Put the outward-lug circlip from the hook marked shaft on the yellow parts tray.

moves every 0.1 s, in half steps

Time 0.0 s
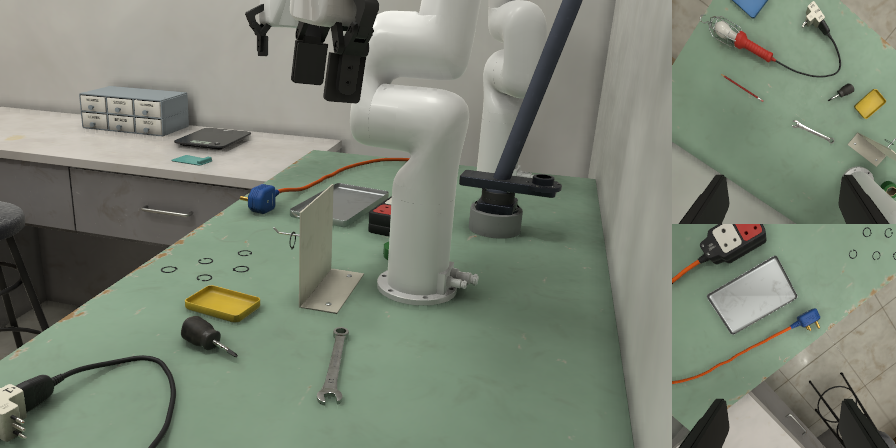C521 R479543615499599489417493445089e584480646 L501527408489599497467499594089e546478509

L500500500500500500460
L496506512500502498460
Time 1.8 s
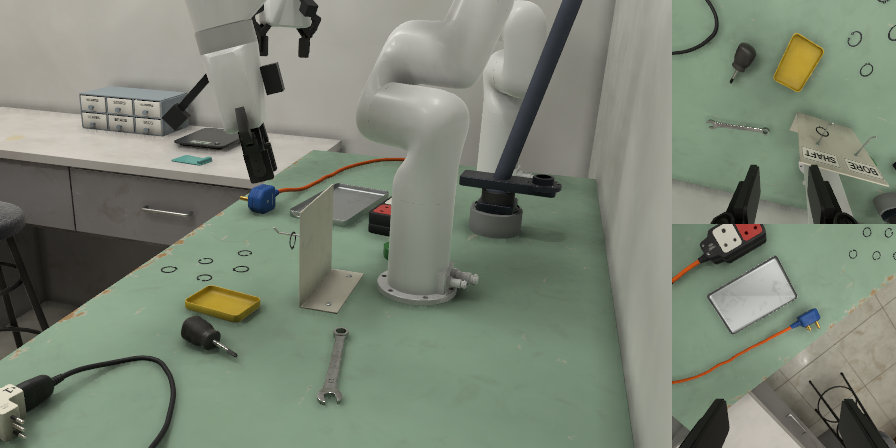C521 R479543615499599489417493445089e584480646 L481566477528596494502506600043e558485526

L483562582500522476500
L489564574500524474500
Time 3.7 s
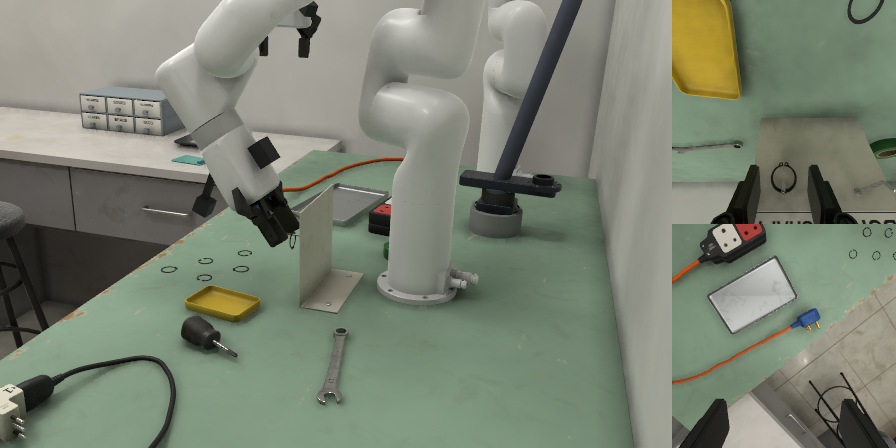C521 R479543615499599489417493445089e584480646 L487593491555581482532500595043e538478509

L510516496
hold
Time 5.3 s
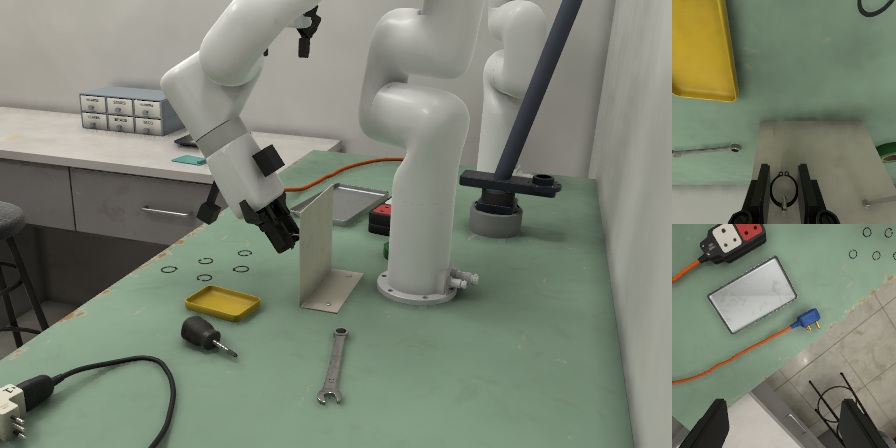C521 R479543615499599489417493445089e584480646 L488595490555582482532500595024e538478509

L496494502
L492490504
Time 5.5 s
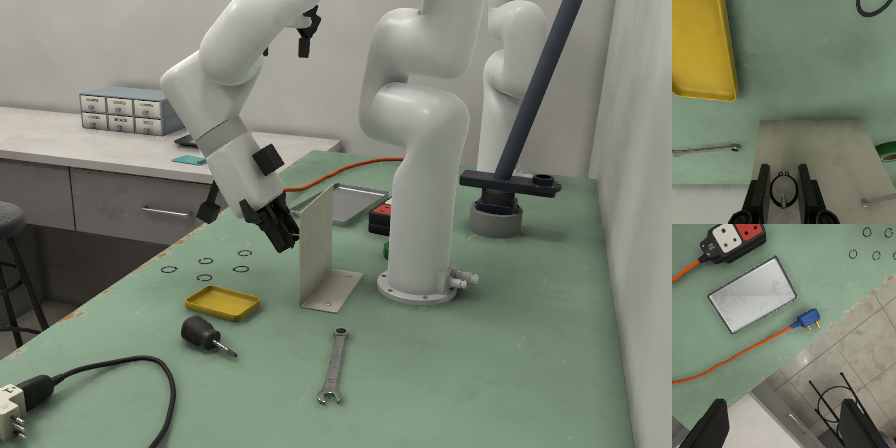C521 R479543615499599489417493445089e584480646 L488595491555582482532500595024e538478509

L478486508
L468488510
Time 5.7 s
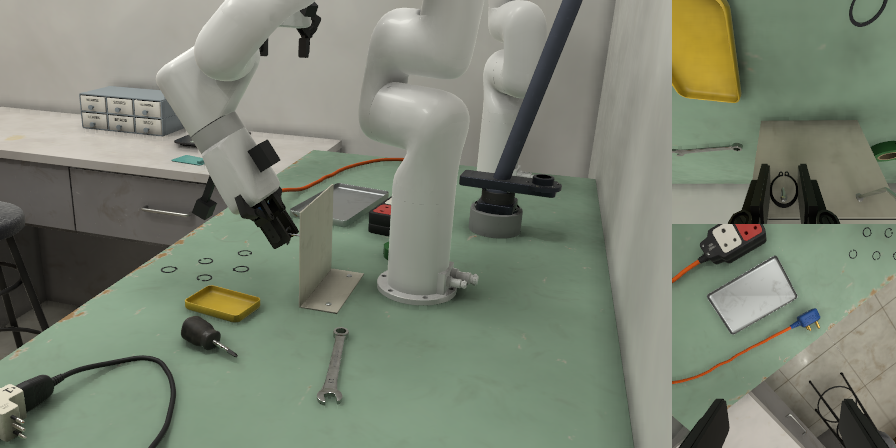C521 R479543615499599489417493445089e584480646 L486593491555582482532500595024e537478509

L458486514500500504500
L458486514502500510500
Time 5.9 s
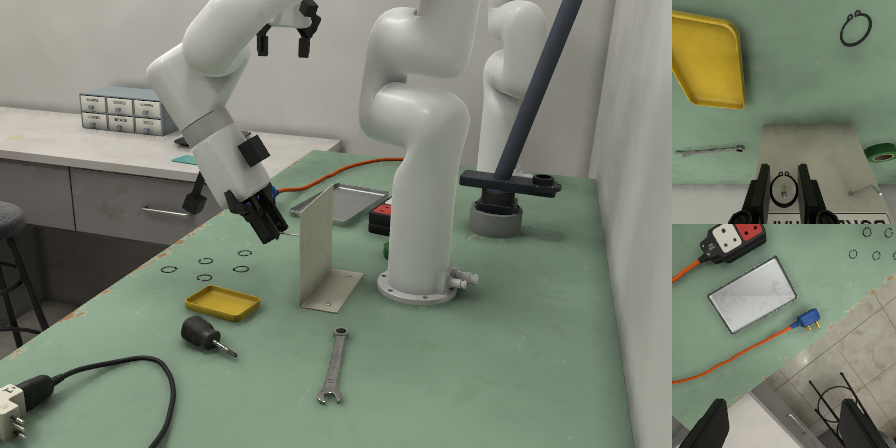C521 R479543615499599489417493445089e584480646 L482592493553583482532500595024e535478507

L458488508506500522500
L464496498510498532500e550506546
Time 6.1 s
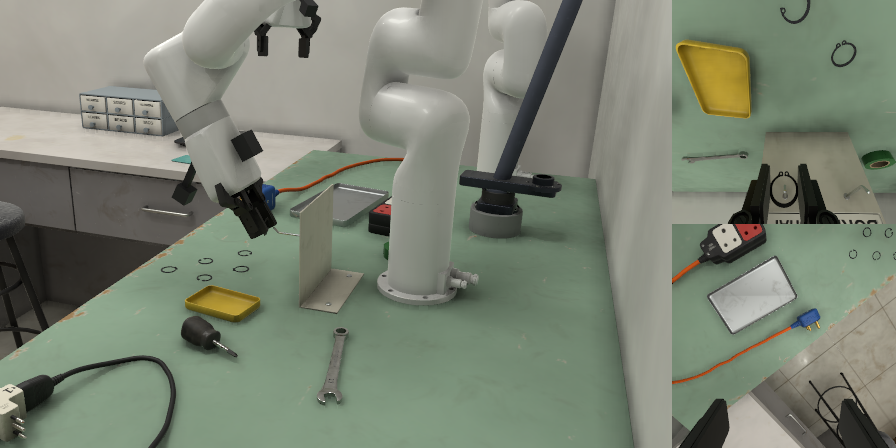C521 R479543615499599489417493445089e584480646 L477591493547587484532501595024e536478508

L468504488512496538500
L470510480512496540500
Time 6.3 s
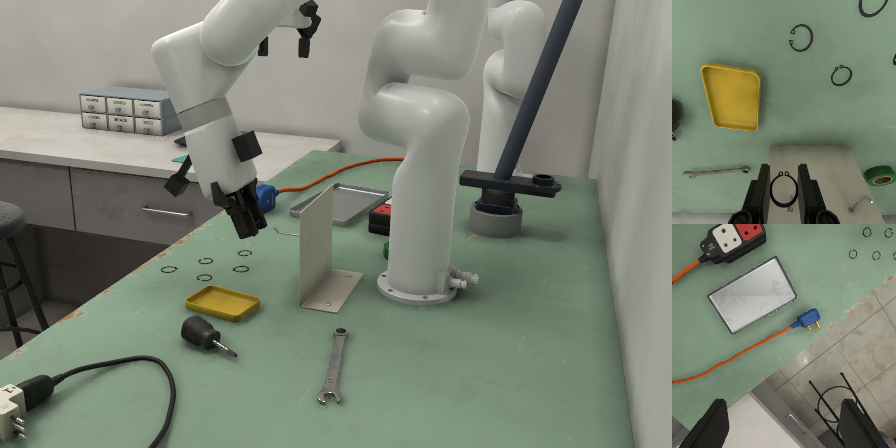C521 R479543615499599489417493445089e584480646 L474592492535593488530501595024e542479513

L470518472514496542500
L470524468514498542500
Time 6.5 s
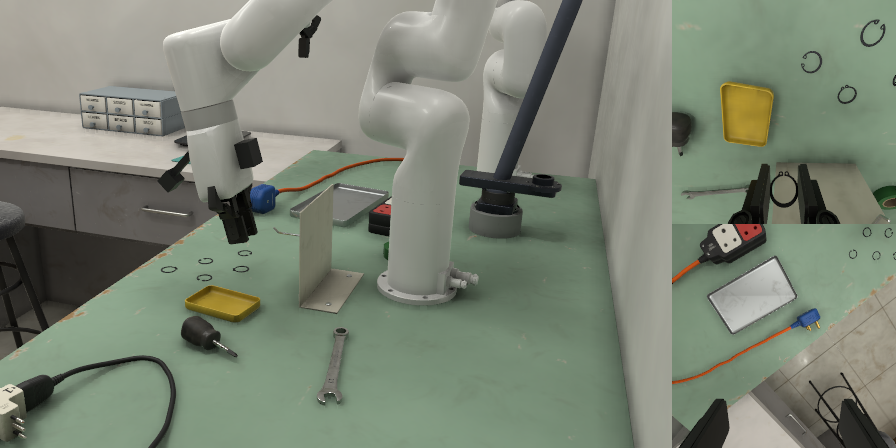C521 R479543615499599489417493445089e584480646 L471593489522597493529501596024e546479515

L474532464512498542500
L476534462512498542500
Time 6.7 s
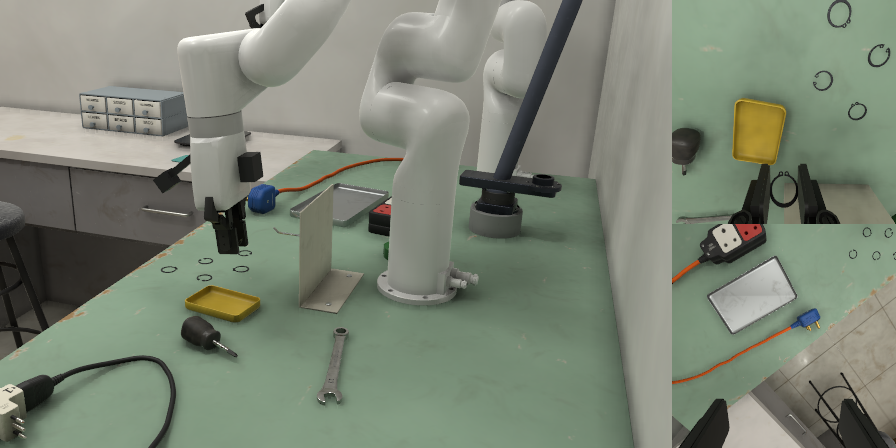C521 R479543615499599489417493445089e584480646 L468597486508600497529501596024e548480516

L480538464512496542500
L482538468512496542500
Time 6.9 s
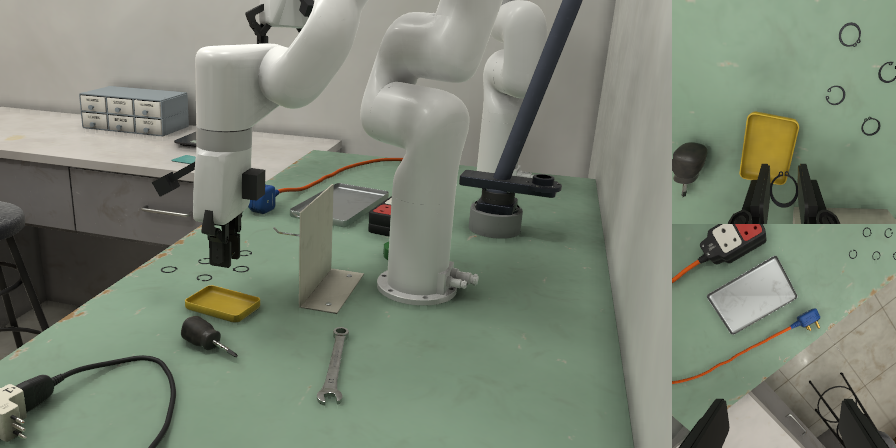C521 R479543615499599489417493445089e584480646 L466600482494600501527500596024e549480514

L488540472512498540500
L492536478510498536500
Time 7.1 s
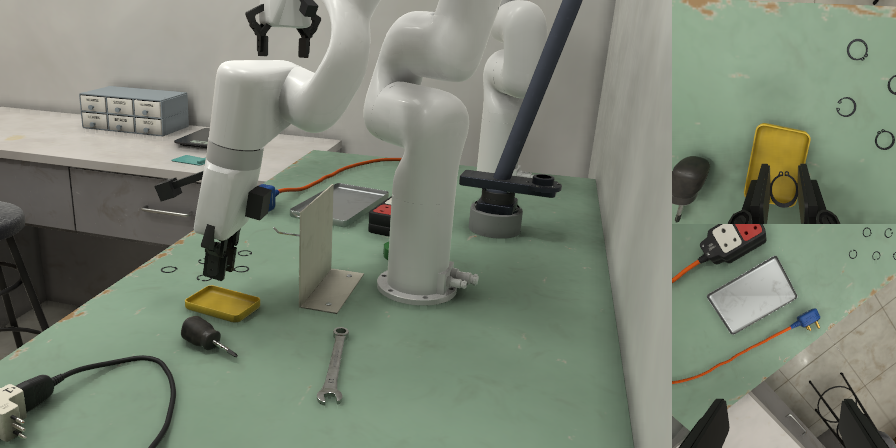C521 R479543615499599489417493445089e584480646 L464604480481598506527500596024e548479510

L498530486508498530500
L504524492504496522500
